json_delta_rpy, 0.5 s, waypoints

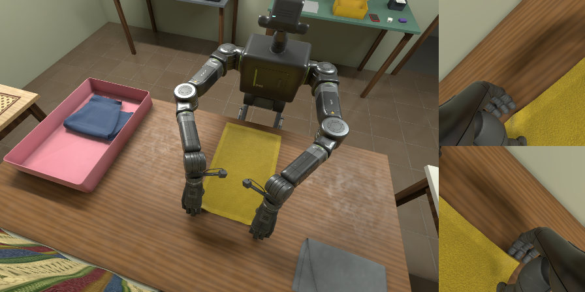R 702 -138 30, -21 0 -98, 97 14 -21, 47, tips 15 16 125, 21 78 125, 4 78 125, -13 78 122, -28 80 109. L 708 100 30, -21 0 -98, -97 10 21, 46, tips 15 -16 124, 21 -77 126, 4 -77 125, -13 -77 122, -27 -80 110. Base. Camera 972 16 870, -55 -16 -82, -31 95 2

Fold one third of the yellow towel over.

{"right": {"position": {"x": 5.6, "y": 0.3, "z": 51.8}, "rotation": {"roll": 0.2, "pitch": -4.0, "yaw": 0.0}, "thumb": {"thumb_x": -0.2, "thumb_y": 0.1, "thumb_z": 0.0}, "index": {"index_x": 0.2, "index_y": 0.5, "index_z": 0.5}, "middle": {"middle_x": -0.2, "middle_y": -0.4, "middle_z": -0.8}, "ring": {"ring_x": 0.0, "ring_y": 0.4, "ring_z": 0.3}, "little": {"little_x": 0.5, "little_y": 0.4, "little_z": -0.5}}, "left": {"position": {"x": 2.6, "y": -0.1, "z": 51.2}, "rotation": {"roll": -0.1, "pitch": -4.0, "yaw": 0.0}, "thumb": {"thumb_x": -0.1, "thumb_y": -0.5, "thumb_z": 0.1}, "index": {"index_x": 0.0, "index_y": -0.8, "index_z": 0.0}, "middle": {"middle_x": 0.0, "middle_y": 0.1, "middle_z": 0.0}, "ring": {"ring_x": 0.0, "ring_y": -0.1, "ring_z": 0.0}, "little": {"little_x": 0.1, "little_y": -0.2, "little_z": 0.0}}, "base": {"forward": -0.1, "left": 0.0, "turn_left": 0.0}}
